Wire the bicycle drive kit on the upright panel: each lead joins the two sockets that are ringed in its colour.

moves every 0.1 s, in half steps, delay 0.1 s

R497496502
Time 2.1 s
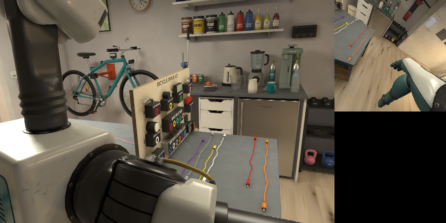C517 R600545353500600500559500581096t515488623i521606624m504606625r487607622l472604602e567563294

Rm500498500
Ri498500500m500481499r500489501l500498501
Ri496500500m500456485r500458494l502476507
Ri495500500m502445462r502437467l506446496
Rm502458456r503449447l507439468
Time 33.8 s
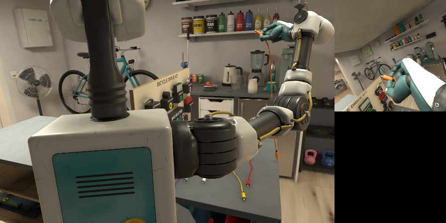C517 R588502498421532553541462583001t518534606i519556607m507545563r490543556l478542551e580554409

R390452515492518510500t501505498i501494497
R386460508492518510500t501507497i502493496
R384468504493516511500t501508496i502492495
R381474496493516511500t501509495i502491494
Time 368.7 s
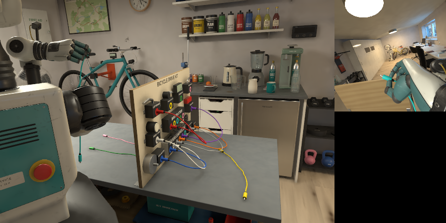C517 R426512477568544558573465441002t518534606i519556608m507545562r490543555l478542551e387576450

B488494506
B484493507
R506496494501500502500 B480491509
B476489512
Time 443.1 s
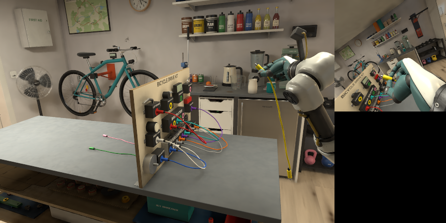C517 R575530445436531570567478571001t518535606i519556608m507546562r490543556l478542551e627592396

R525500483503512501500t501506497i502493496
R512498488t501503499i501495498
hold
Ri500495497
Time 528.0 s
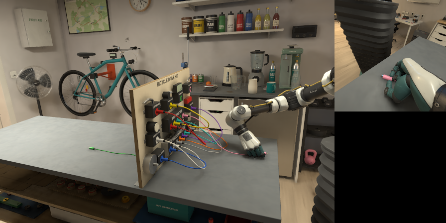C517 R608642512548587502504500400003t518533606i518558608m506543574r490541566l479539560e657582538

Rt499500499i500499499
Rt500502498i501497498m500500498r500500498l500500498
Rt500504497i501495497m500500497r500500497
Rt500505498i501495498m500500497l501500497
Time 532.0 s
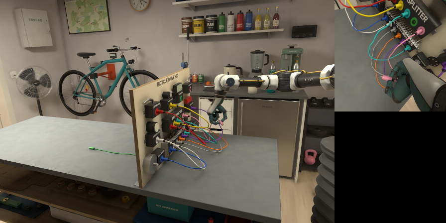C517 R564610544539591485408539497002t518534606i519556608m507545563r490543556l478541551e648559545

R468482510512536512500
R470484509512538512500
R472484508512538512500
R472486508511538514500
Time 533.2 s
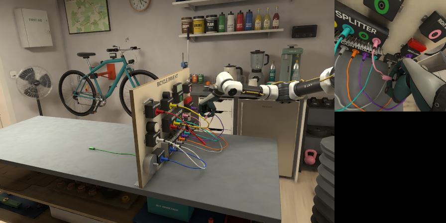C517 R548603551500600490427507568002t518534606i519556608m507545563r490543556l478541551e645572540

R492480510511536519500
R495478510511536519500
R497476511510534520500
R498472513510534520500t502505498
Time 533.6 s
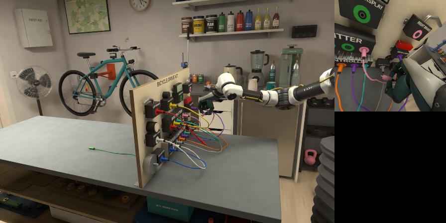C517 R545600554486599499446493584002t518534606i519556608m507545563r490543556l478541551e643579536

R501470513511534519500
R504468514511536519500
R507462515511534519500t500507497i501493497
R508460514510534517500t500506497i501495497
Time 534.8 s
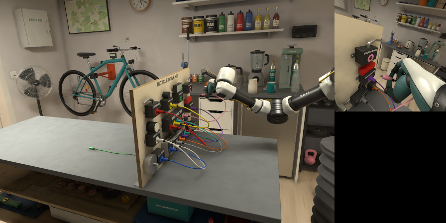C517 R550575565464585538521468592002t519534606i519556608m507545563r490543556l478541551e628590522

R512450509503536512500
R493470516502530508500
R472496519500520504500
R460512519
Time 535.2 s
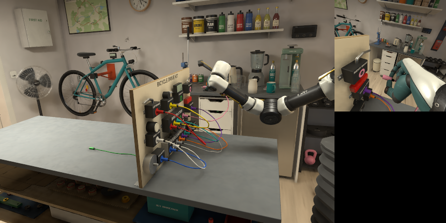C517 R550568568467582547544469584002t519534606i519556608m507545563r490543556l478541551e617588515

R460518515
R466514513
R477506509
R490498503
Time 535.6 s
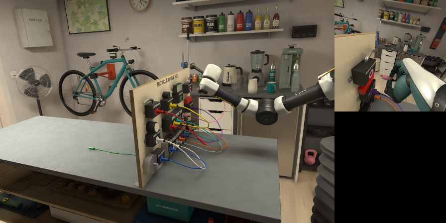C517 R542571571468582547546469584002t519534606i519556608m507545563r490543556l478541551e611586510

hold
hold
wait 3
R503496498
R506494499
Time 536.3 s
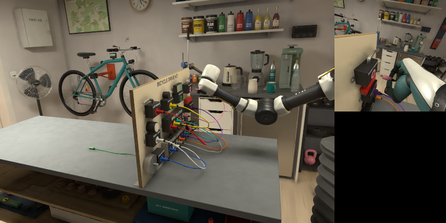C517 R542571572468582548546469584002t519534606i519556608m507545563r490543556l478541551e610585509

hold
hold
hold
R491496501502502499500
R480498505
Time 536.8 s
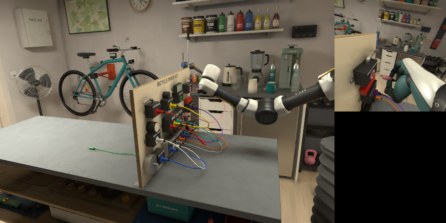C517 R542571572468582548546469584002t519534606i519556608m507545563r490543556l478541551e610585510

R477498504
R483496503
R489496504
R490494503
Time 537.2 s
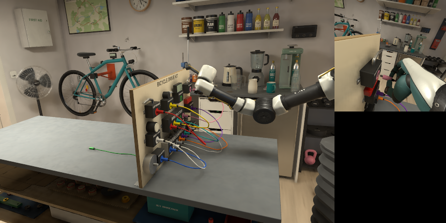C517 R538572573469582548546469583002t519534606i519556608m507545563r490543556l478541551e606583507

R490496503
R492496502
R494498501t501506498i501494497
Rt502507497i502493496
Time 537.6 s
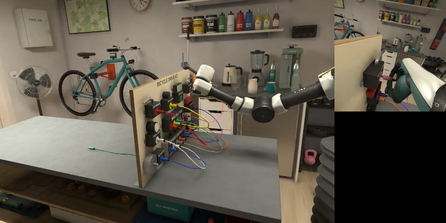C517 R536571574469582549546469583001t518534606i519557608m507545563r490543556l478541551e605581506

Rt502508497i502491496
Rt502509497i502490495
Rt502510496i501489494
Rt502513494i501487492
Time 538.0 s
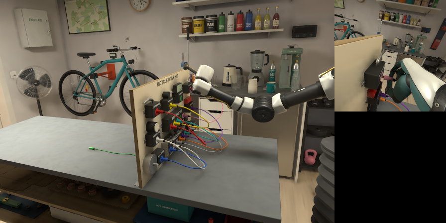C517 R536571574469582549546469583001t518535606i520556608m507545563r490543556l478541551e604581506

R490496499t504520489i504482487m500500501r500500501
R480496502t504523485i505479484
R474496504t504523485i503478483r500501500
R474496504i505478483
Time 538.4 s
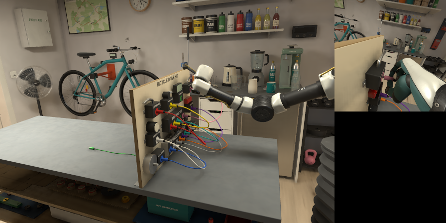C517 R534571575469582549547469583001t517535606i519556608m507545563r490542556l478541551e603580505

R476496503m500500499
R484498500t505522486i505478484
R492496498
R499496498
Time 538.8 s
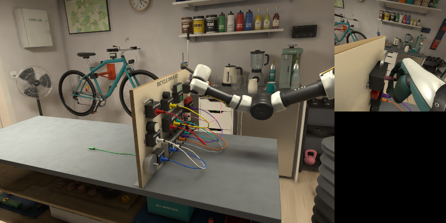C517 R533571575469582549547469583000t515536605i519557608m507545563r490543556l478541551e601578504

R501496497
hold
hold
R501496497t504518489i504481488
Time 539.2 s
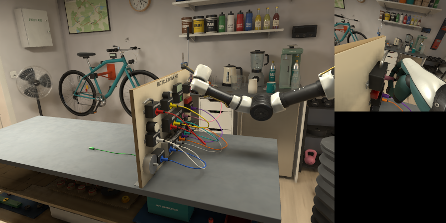C517 R533571575469582549546469583000t515536605i519557608m507545562r490543556l478541551e602579505

R502496496t502507496i502492496
R504496495t500499500i500501500
Rt499497500i499503500
R502494496t499495501i499505500
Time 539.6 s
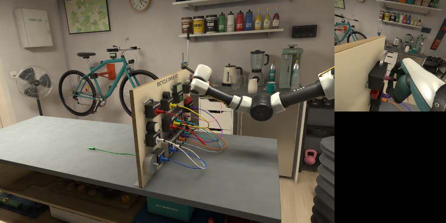C517 R533571575469582549546469583001t515535606i519557608m507545562r490543556l478541551e602579505

R504492495t501493500i499507499m500499505r500500503l500498502
R506490494t502497500i499506499m500499506r500498506l500498505
R507486491i499503500m500500506r500499503l501498505
R509480488t502501500m500500506r500498505l500500502
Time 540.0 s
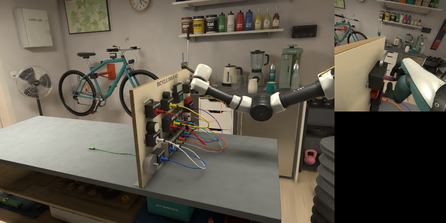C517 R533570575469582548546469583010t516529606i518564607m507544566r490543559l478540553e602579505

R513470483i500499500m500500505r500499504l500500502
R519454473i500499500m500499504r500499504l500500502
R523440461t500498500i500501500
R520434437503492501500r500500502l501500502
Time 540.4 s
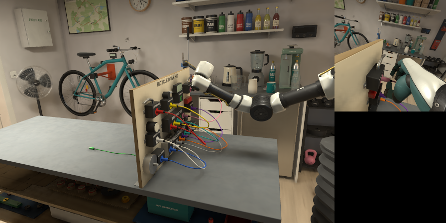C517 R535565572469582548546469583010t517530606i518565608m507544573r490541564l478539557e602579505

R517438415508484502500m500500501
R513446401511476503500l500500502
R514450398511474503500l500500501
R515452396511472503500
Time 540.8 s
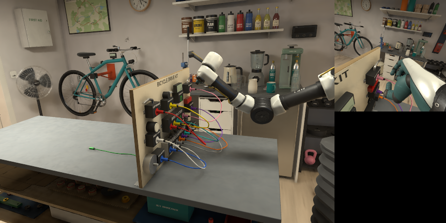C517 R538554557463579549539465585012t517528606i517566608m507543574r490541566l479539559e601582500

R513456394511470503500
R515460393509470504500
R516462395509468504500
R519462395509468504500
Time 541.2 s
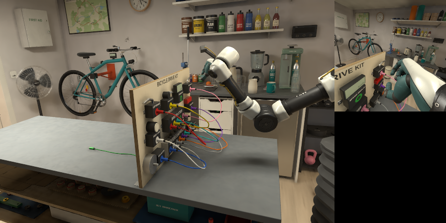C517 R540545536452575546522460589012t517528606i517566608m507543574r490541566l479539560e600587489

R521464394510468505500
R524464392510468505500
R525464394510466505500
R525466399509466507500
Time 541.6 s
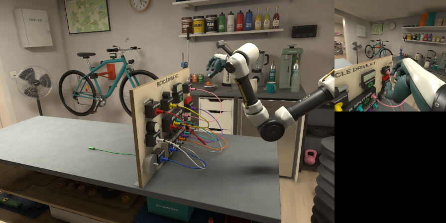C517 R544539516441570539504454589012t517528606i517566608m507543574r490541566l479539560e599591472

R525468406508468505500
R522474419508472505500
R518478436505478504500
R515484451504482502500
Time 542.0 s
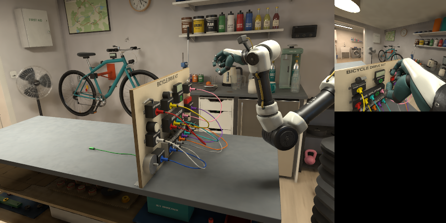C517 R548533497431566529487449585012t517528606i517566608m507543574r490541566l479539560e599590451

R512486462504486502500
R509490476
R504496488
hold
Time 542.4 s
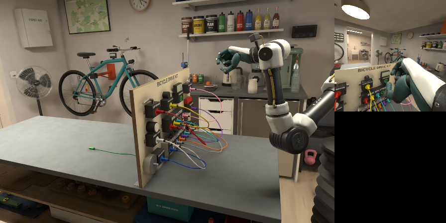C517 R550530489427564524479446582012t517528606i517566608m507543574r490541566l479539560e602589441

hold
hold
R503490498
R505476497e500480504
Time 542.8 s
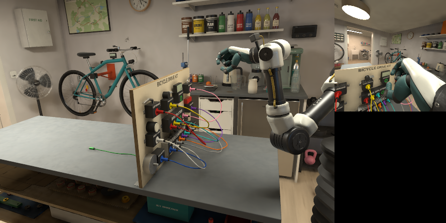C517 R549531489427564524479446582012t517528606i517566608m507543574r490541566l479539560e602589441

R505458497e503462505
R503442498e503448505
R503444498e504450507
R501452497e506456506
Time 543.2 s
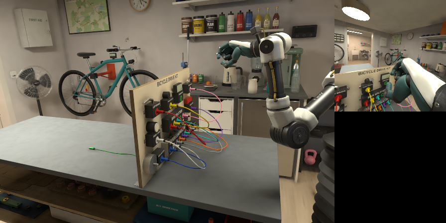C517 R550524489427564524480446582012t517528606i517566608m507543574r490541566l479539560e601582441

R501464497e512466504
Re511484503
hold
hold
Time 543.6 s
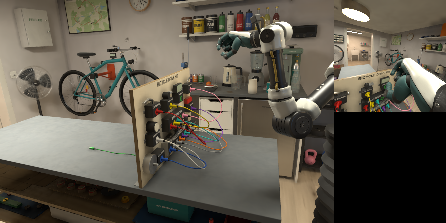C517 R550516489427564524480446582012t517528606i517566608m507543574r490541566l479539560e603575441

hold
hold
hold
B501502498
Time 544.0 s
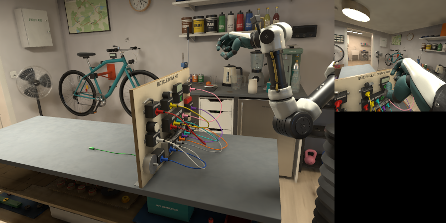C517 R549517489427564524479447582012t517528606i517566608m507543574r490541566l479539560e603575441

B503508494
B507518487
B512528479
B516537471
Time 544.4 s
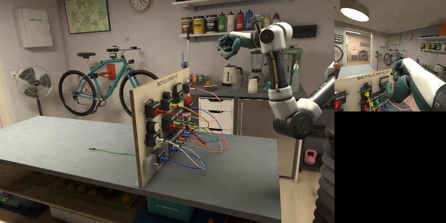C517 R550517489428564525481447583012t517528606i517566608m507543574r490541566l479539560e603575438

B520545465
B523552460
B525557456
B527561452
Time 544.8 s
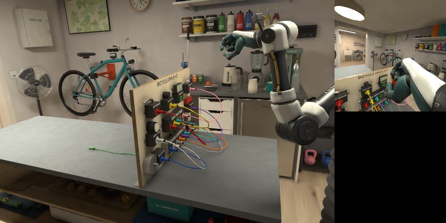C517 R551517481430564532489446584012t517528606i517566608m507543574r490541566l479539560e599575426

B529564450
B530566449
B530566449
B530565449
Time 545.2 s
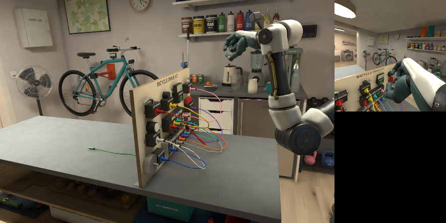C517 R551517471435564541501446584012t517528606i517566608m507543574r490541566l479539560e591575411

R500498500 B529563451
B526558455
B523552459
B520545465
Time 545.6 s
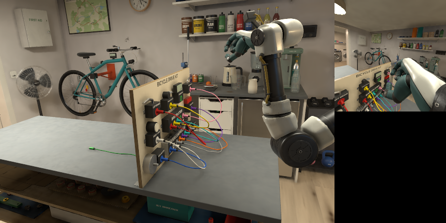C517 R549517461442564550512446584012t517528606i517566608m507543574r490541566l479539560e581575397

B517538470
B513530477
B508521484
B504511492
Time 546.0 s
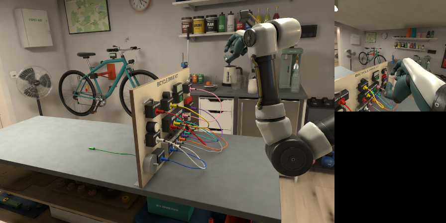C517 R547517455447564555520446582012t517528606i517566608m507543574r490541566l479539560e573575389

B502504497
B503502498
B506504496
B509507494
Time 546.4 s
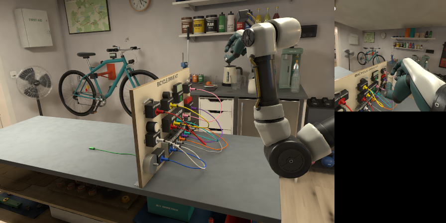C517 R548517454447564556521446582012t517528606i517566608m507543574r490541566l479539560e571575387

B513510492
B516512489
B519514487
B522516485
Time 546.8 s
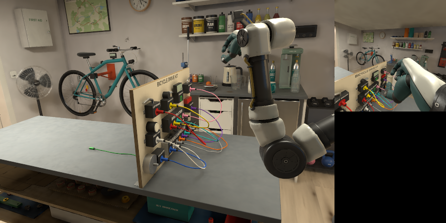C517 R544517454448564557523446581012t517528606i517566608m507543574r490541566l479539560e566575386

B525519483
B528521481
B531523479
B534525477
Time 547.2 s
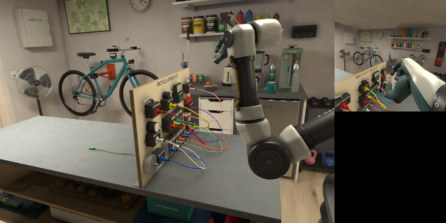C517 R538517456451564559527447580012t517528606i517566608m507543574r490541566l479539560e557575386

B536526476
B538528474
B540529473
B543531471
